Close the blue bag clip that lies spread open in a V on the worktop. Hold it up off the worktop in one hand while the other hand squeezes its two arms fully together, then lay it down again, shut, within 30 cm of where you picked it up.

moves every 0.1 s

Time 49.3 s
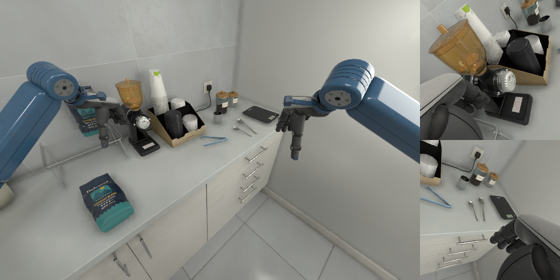C536 R571588375500600500505500600136t521485675i530648677m506649678r482650673l460647646e659576293 L402593398500600500494500400137t521515675i530352677m506351678r482350673l460353646e344598296

R500499499 L500499499
Li499500500m500502500
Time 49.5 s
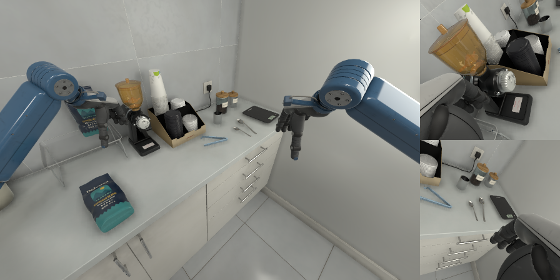C536 R571588375500600500505500600136t521485675i530648677m506649678r482650673l460647646e659576293 L402593398500600500494500400137t521515675i530352677m506351678r482350673l460353646e344598296

R501499499 Li497500500m500527498r500515502l500503502
L501498498i494500500m501562479r501559491l502531509
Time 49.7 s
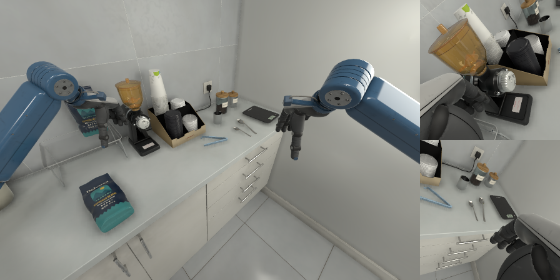C536 R571588375501600500505500600136t521485675i530648677m506649678r482650673l460647646e659576293 L402593398500600500494500400133t521515675i528352677m506371677r482362674l460356648e344598296

L501498498i493500499m502576446r502583458l509576494
Lm503553440r503568425l510585454
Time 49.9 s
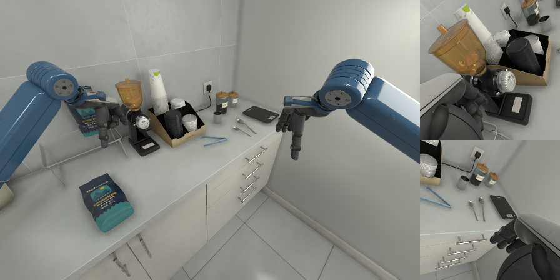C536 R571588375500600500505500600136t521485675i530648677m506649678r482650673l460647646e659576293 L402593398500600500494500400103t521516675i523355677m507429638r484429644l467415648e344598296

Lm502521459r502529437l506551436
Lm501504485l501512453
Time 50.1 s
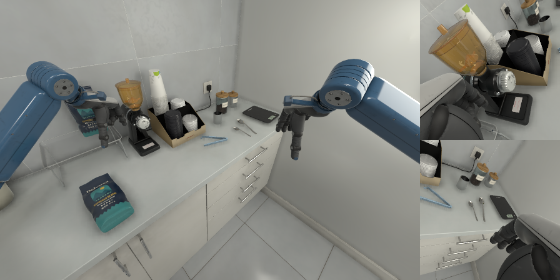C536 R571588375500600500505500600136t521485675i530648677m506649678r482650673l460647646e659576293 L402593398500600500494500400097t521516675i522357678m509438613r485443599l470447597e344598296

Lm500501492l500498483
Lm500500494r501500497l501501495
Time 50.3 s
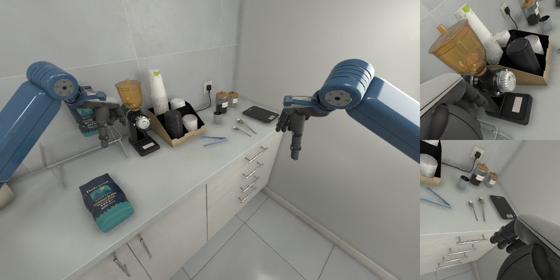C536 R571588375500600500505500600136t521485675i530648677m506649678r482650673l460647646e659576293 L402593398500600500494500400097t521516675i522357678m509438609r485443596l469445589e344598296

Ri499500500m500497500 Ll501500497
Ri497500500m500473498r500485502l500497502 Ll501500497
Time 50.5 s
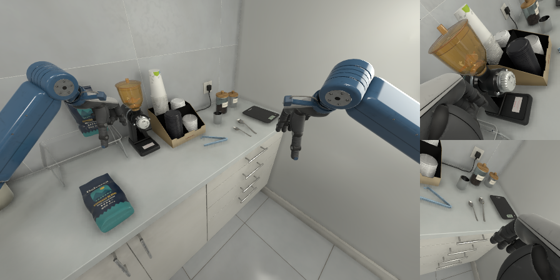C536 R571588375500600500505500600136t521485675i530648677m506648678r482650673l460647646e659576293 L402593398500600500494500400097t521516675i522357678m509438606r486443594l470446588e344598296

Ri494500500m501438479r501441491l502469509
Ri493500499m502425446r502417458l509424494 Ll500499498
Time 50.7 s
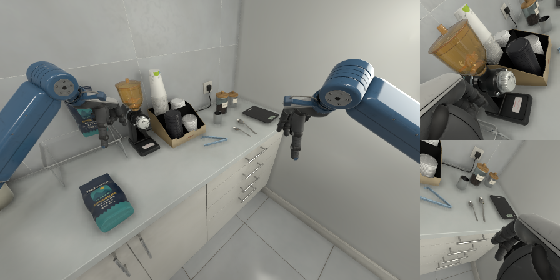C536 R571588375500600500505500600117t521484675i525648677m506598664r483604669l462624654e659576293 L402593398500600500494500400097t521516675i522357678m509438606r486443594l470446586e344598296

Rm503448440r503433425l510415454
Rm502479459r502471437l506449436
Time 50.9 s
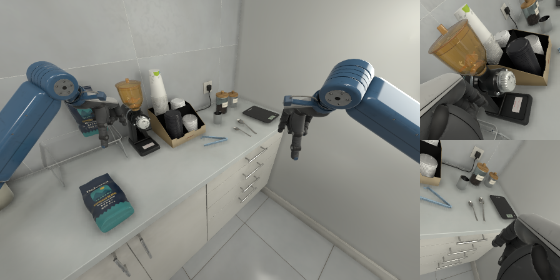C536 R571588375501600500505500600098t521484675i522644678m508564619r485557612l469556620e659576293 L402593398500600500494500400097t521516675i522357678m509438606r486443594l470445585e344598296

Rm501496485l501488453
Rm500499491r501500493l500502483
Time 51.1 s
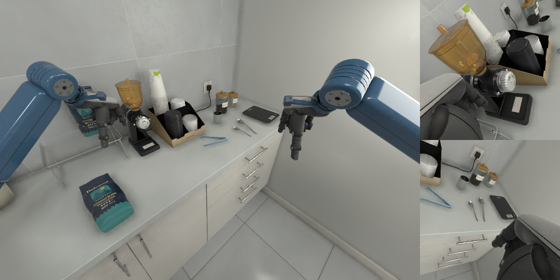C536 R571588375501600500505500600097t521484675i522643678m509562611r485557596l469554590e659576293 L402593398500600500494500400097t521516675i522357678m509438606r486443594l470445585e344598296

Ri500501500r501500497l501502492 Li500499500
R500499500501499501500t500503501i500498500l501501495 L501499494t500497501i500502500
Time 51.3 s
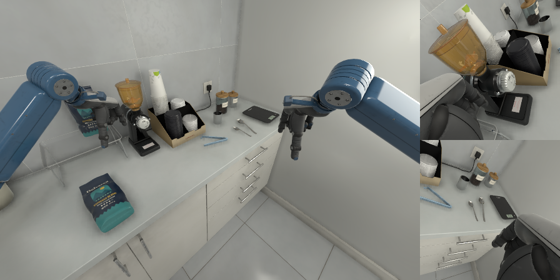C536 R571588375500600500505500600097t521484675i522644678m509562606r486557595l470555586e659576293 L402593398500600500494500400097t521516675i522356678m509438606r486443594l470445585e344598296

R501499502503497502500t500507501i500494500 L502499486500499500500t500493501i500506500
R501499504505494504500t500510501i500492500 L506498475500497500500t500490501i500509500
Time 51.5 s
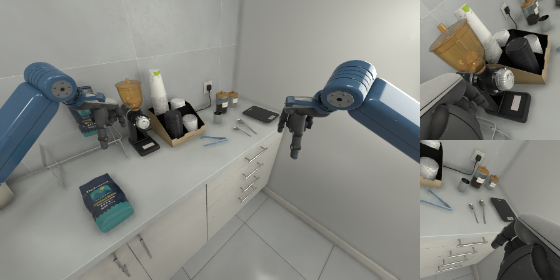C536 R571588376499600502502498600088t522490677i522638678m509562606r486557594l470556585e659576292 L403593394500600500495500400089t522510677i522362678m509438606r486443594l470445585e343597294

R501500507507491506500t500510501i500491500 L512498465500496500500t500490501i500509500
R502501510509489508500t500510500i500491500 L521498462500495500500t500490500i500509500e496500493
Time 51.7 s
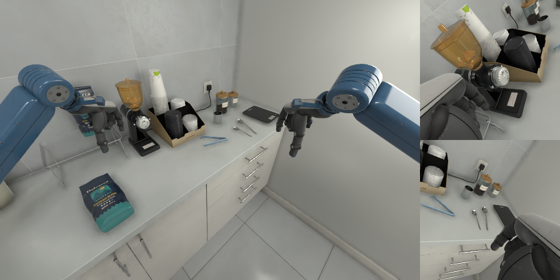C536 R571589378494600507495493600079t522496677i522632678m509562606r486557594l470556585e662577288 L406593387500600501499501400079t522504677i522368678m509438606r486443594l470445585e342598291

R502500513510487509500t500510500i500490500 L532499465499495500500t500490500i500510500e494486500
R502501514511487510500t500510500i500490500 L542500473499495500500t500490500i500510500e498478512
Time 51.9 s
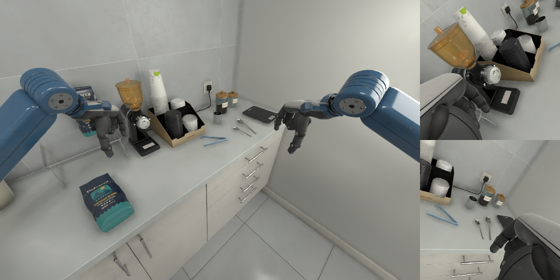C536 R571588382488598513485485598069t522503677i522625678m509562606r486557594l470556585e664579283 L413593380500600501503501400069t522497677i522375678m509438606r486443594l470445585e340596290

R502501514511487510500t499510500i499490500 L548500482499495500500t500490500i500510500e507480526
R503501514511487510500t499511500i499489500 L552501492499495500500t500489500i500510500e520488540
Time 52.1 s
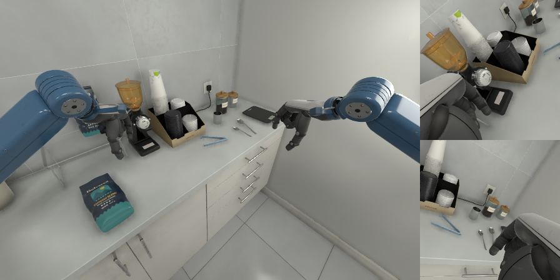C536 R570589385480596518477477595059t521510677i521619678m509562606r486557594l470556585e666580278 L423593377500600501507501400059t522490677i522381678m509438606r486443594l470445585e340591294

R502501514511487510500t500510500i500489500 L553501500499495500500t500490500i500511494e526485546
R502501514511487511500t500510500i500489500 L552502509499495499500t500491499i500511488e526479545
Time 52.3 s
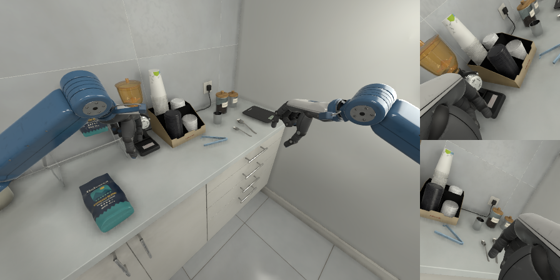C536 R570589389472593523470469590049t521516677i521611678m509562606r486557594l470556585e668581273 L434594378499600501511501401048t522484677i522390674m509438606r486443594l470445585e345588304

R502501513511488510500t500510500i500490500 L549502516499495499500t500491494i501509483e527474544
R502501514511488510500t500510500i500490500 L546503523500495499500t500490486i501508485e529472542
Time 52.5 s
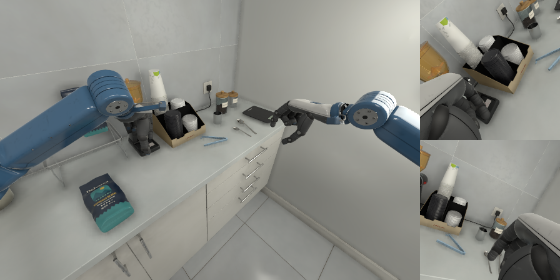C536 R570589392464590526464461584039t521523677i521605678m509562606r486557594l470556585e669583269 L444595382500600500515500401038t522477673i523397662m509438606r486443594l470445585e351583313

R501501514511488510500t500510500i500494500 L543504528500495499500t501491483i502508491e530473539
R501502515511487510500t500510500i500494500 L542505531500495499500t500497491i502509497e534481537
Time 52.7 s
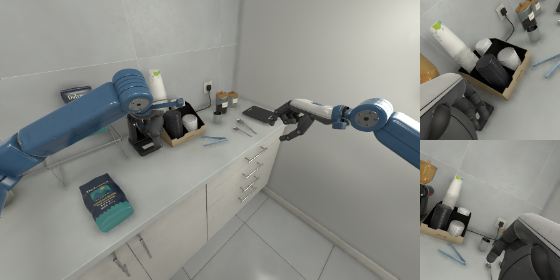C536 R569589395456585529459452577031t521529677i522601678m509562606r486557594l470556585e669585268 L453596388499600499519499402029t523471661i524402657m509438606r486443594l470445585e357577321

R501502515510487510500t500502499i500495499 L542506532501495499500t501497492i501506500e537484535
R501502516510488510500t501510498i501485497m500500497r499501497l500500497 L541507532502495499500t501494495i500505500e540491532
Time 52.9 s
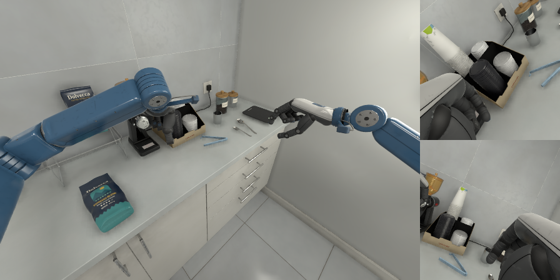C536 R569589398447580530455444569026t521532676i522598678m509562605r486557594l470556585e667589268 L462598395499600499523499403026t523469658i525406657m509438606r486443594l470445585e365573329

R500502516510488510500t500502500i499498500m500501500r499500500l501500500 L539509533502495499500t501491496i500503500e542500529
R499502516510488510500t500502501i499502501m500500501r500500501l500500501 L536514534501495499500t501490498e542508525
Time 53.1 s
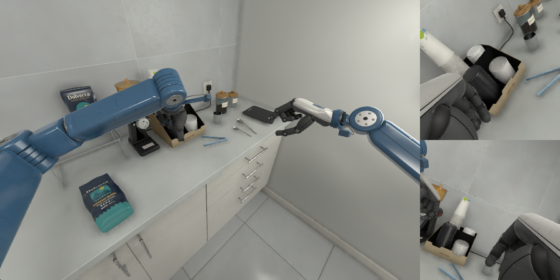C536 R569589402440574531453436561021t521536676i522594677m509562604r486557593l470556584e664596270 L471600402500600499527499404019t523463655i525408657m509438606r486443594l470445585e374572335

R499503516510487509500t500504500i500498500m500500501r500500501l500500501 L532519535501495499500t499503501e540510521
R498502516510487509500t500501500i500502500m500500501 L529523537502495500500t500499498i501506498m500500498r499499498l501500498e539510518
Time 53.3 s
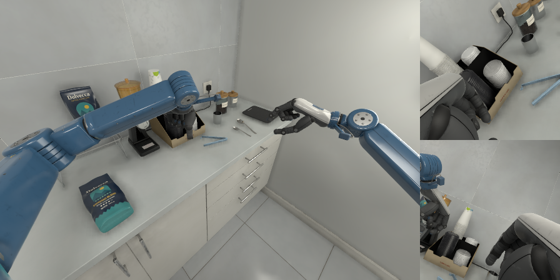C536 R569590404434569530452430553021t521536677i522595678m509562605r486557594l470556585e658605274 L476603407500600498529498404017t524461655i525408657m509438606r486443594l470445585e382573340

R497502516509487509500 L528525537502494500500t501500500i500501500m500499500r499500500l501500500e539511516
R498502516509487509500 L527524536502494499500t501494499e538510514
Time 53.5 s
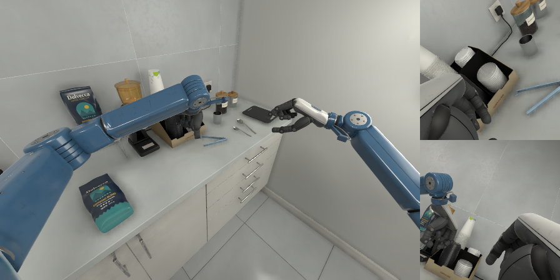C536 R569590409425560528453422541021t521537676i522597678m509562606r486557594l469556584e651612279 L484610417499600498534499406016t524461655i525411656m509438605r486443593l470445584e391575343

R498502516510486508500 L525523534502495499500i500501499m500500501l500500501
R497502516510486508500 L520518528502496499500t501493498i501507497m500500496r500499496l500499497
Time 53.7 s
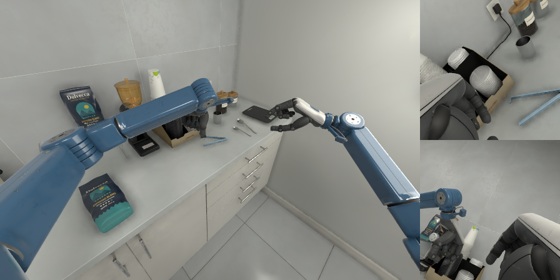C536 R568590412419553525454416530022t521536676i522597678m509562606r486557594l469556584e643617286 L489614424499600498538498407013t524458654i525411656m509438605r486443594l470445585e399576346

R496501516509486508500 L514513520503497499500t500498500i499499500m500501500r500499500l501500500
R496500511507490506500 L507507511t500500501m500500502r500500501l500500501
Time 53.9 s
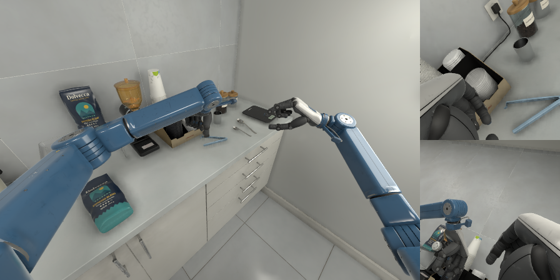C536 R568590415414547521457412520022t521536676i522597678m509562606r486557594l469556584e635619294 L492617428499600499539499408010t525456654i525412656m509439604r486443593l470444584e404577347

Lm500500503
R498498499 Li500499500
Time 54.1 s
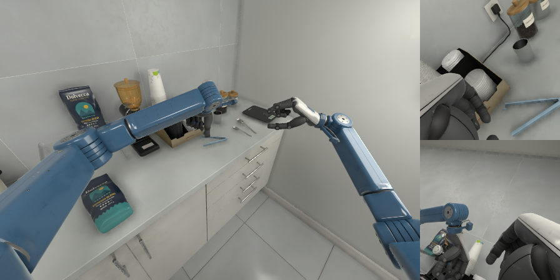C536 R568591415413545520458411518022t521536676i522597678m509562606r486557594l469556584e632619297 L492617428500600500539500408012t524457655i525409656m509438606r486443594l469444585e405578347

Ll501500500
L499499499500500500500
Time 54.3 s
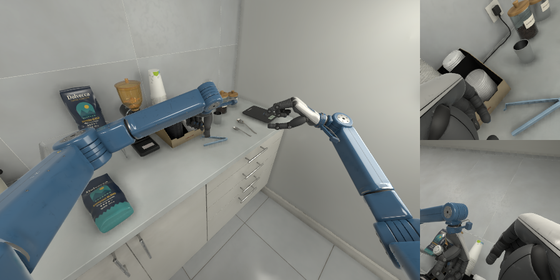C536 R568590416413546520457411518022t521536676i522597678m509562606r486557594l469556584e632619297 L492617429500600500539500408012t524457655i525409656m509438606r486443594l470444585e405578347

hold
R498499500
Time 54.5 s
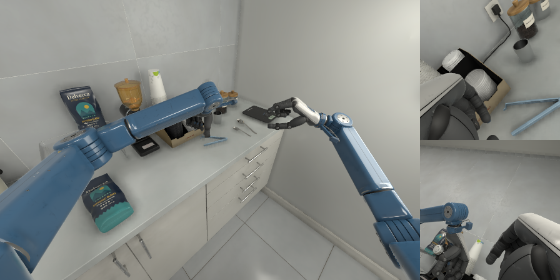C536 R568591416413546519457411518022t521536676i522597678m509562606r486557594l469556584e632619297 L492617429500600500539500408012t524457655i525409656m509438606r486443594l470444585e405578347

R497498499
R497498498
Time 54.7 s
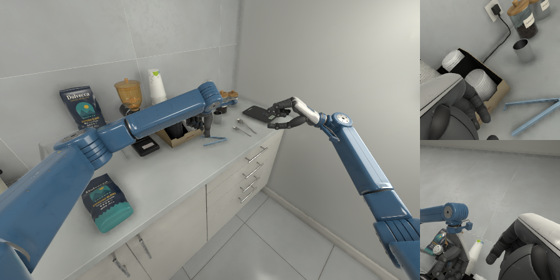C536 R567590416413546519457411518022t521536676i522597678m509562606r486557594l469556584e632619297 L492617429500600500539500408012t524457655i525409656m509438606r486443594l470444585e405578347

hold
hold
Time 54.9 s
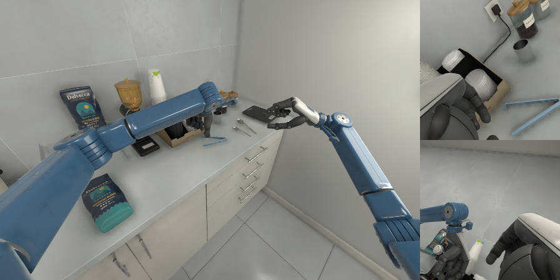C536 R567590416413546519457411518022t521536676i522597678m509562606r486557594l469556584e632619297 L492617429500600500539500408012t524457655i525409656m509438606r486443594l470444585e405578347

R499499500501499501500 L499501499
R499500505503495503500 L502507503
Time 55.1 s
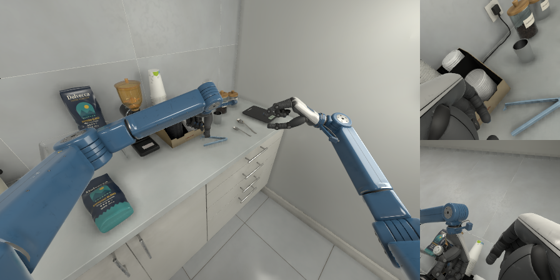C536 R567590416413545519458411517022t521536676i522597678m509562606r486557594l469556584e631619298 L492618429500600500539500408012t524457655i525409656m509438606r486443594l470444585e405578347

R498500511506491505500 L507515508
R498500512506491505500 L512526513
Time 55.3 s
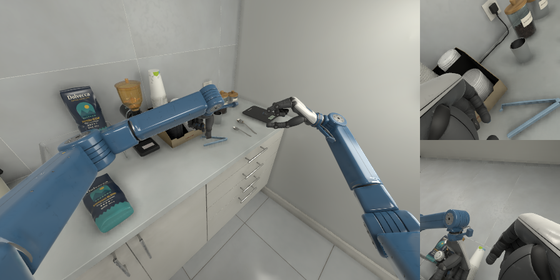C536 R567591419410540515461408509022t521536676i522597678m509562606r486557594l469556584e627618303 L495622431500600500539500408012t524457655i525409656m509438606r486443594l470444585e407579348

R498500508504493504500 L516533517e523512502
L518535517e527511503
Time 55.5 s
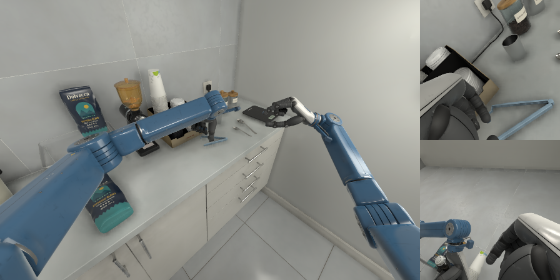C536 R567591420408537512464407506022t521536676i522597678m509562606r486557594l469556584e623616307 L498630435500600499539499408012t524457655i525409656m509438606r486443594l470444585e412582347

R498497498501499500500 L517533516
L511530510
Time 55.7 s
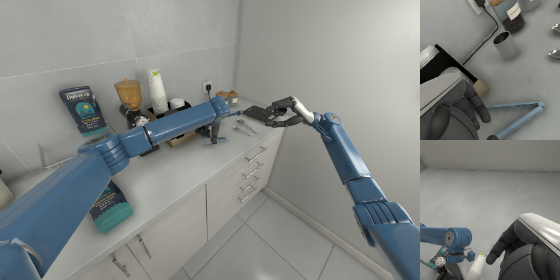C536 R567591420408537512463407505022t521536676i522597678m509562606r486557594l469556584e622616308 L502637439499600498539499408012t524457655i525409656m509438606r486443594l470444585e417584348

L506527505
L501521502502500499500
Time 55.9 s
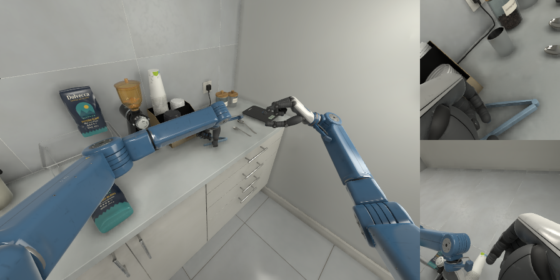C536 R567591420408537512463407505022t521536676i522597678m509562606r486557594l469556584e622616308 L503642440499600499539499408012t524457655i525409656m509438606r486443594l470444585e420586348

L500516500
L498510499
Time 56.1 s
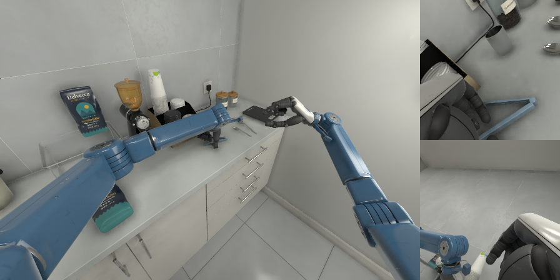C536 R567591420408537512463407505022t521536676i522597678m509562606r486557594l469556584e622616309 L503644440500600500539500408012t524457654i525410655m509438606r486443594l470444585e420588348

R499499500 L498511498i499499502
L499511499i499498502
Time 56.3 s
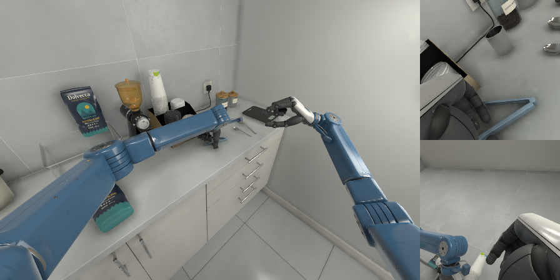C536 R567591420408537512463407505022t521536676i522597678m509562606r486557594l469556584e622616309 L503644441500600501539500408012t524457654i525410655m509438606r486443594l470444585e420589348

Lt500498500i500501501m500500498r500500499l500500499
Lt500495499i500503500m500501495r500500496l501500496
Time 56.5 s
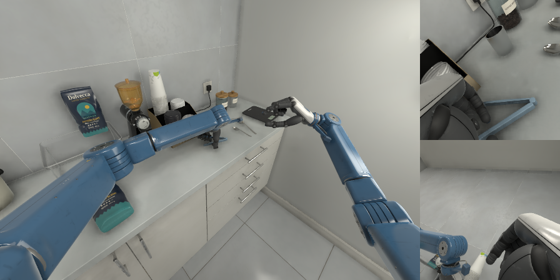C536 R567591421408537512463407505022t521536676i522597678m509562606r486557594l469556584e622615310 L503644441501600501539501408012t524457653i525410654m509438604r486443593l470444584e420589348

Lt501494499i501504500
R499499499 L499510498m500500495r500500496l501499496
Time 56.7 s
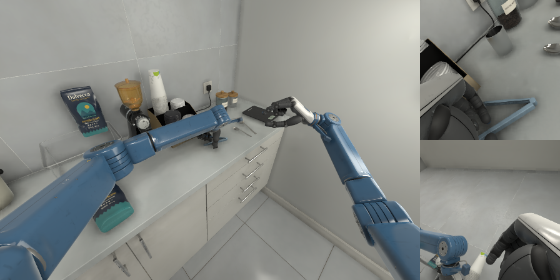C536 R567591421408537512463407505022t521536676i522597678m509562606r486557594l469556584e622615310 L503644441501600501539500408007t524454652i526413653m509439601r486443590l470444581e420589348

Rt500501500i500499500 L499508497t501496500i500502501m500500495r500500496l501499496
Rt500502500m500500499 L500504495i500502501m500500496r500499496
